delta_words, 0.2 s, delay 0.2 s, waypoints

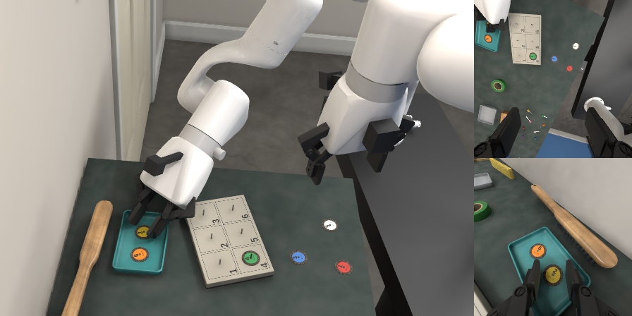R -73 849 707, -49 57 -66, -80 0 60, 38. L 213 595 615, -2 100 3, 94 1 34, 89. Camera 880, 7 69 72, 100 -10 0

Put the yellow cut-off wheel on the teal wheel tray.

R up 7 tipaway 0 open 1
